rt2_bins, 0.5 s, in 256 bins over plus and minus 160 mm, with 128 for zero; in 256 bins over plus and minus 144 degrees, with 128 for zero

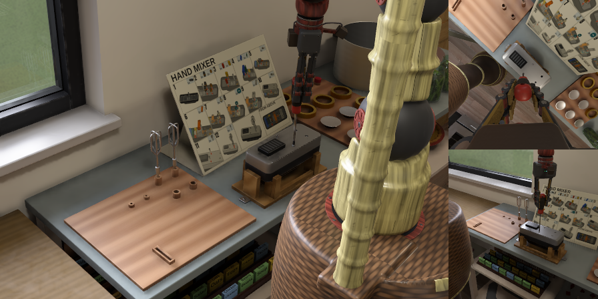R 433 -330 293, 0 0 -100, 68 -73 0, 30. Base. Camera -334 888 1038, 53 -64 -55, -75 -66 5

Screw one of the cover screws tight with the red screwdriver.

0 128 129 128 128 128 73 253 128 128 128
